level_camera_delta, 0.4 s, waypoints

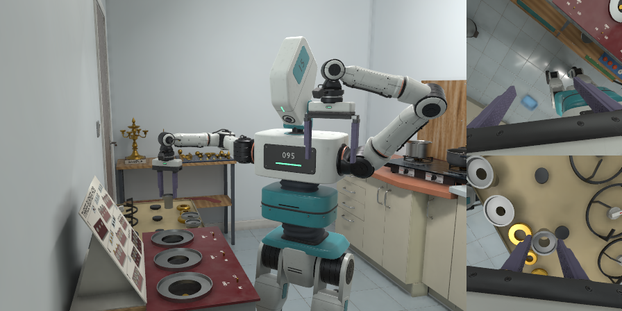R -302 505 1814, 0 100 1, -96 0 28, 56. L 293 223 1218, 0 100 -1, -85 1 53, 128. Base. Camera 638, 0 18 98, 100 1 0

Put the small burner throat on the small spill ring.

R529483350499500500494 L500500500500500500500 B500500500
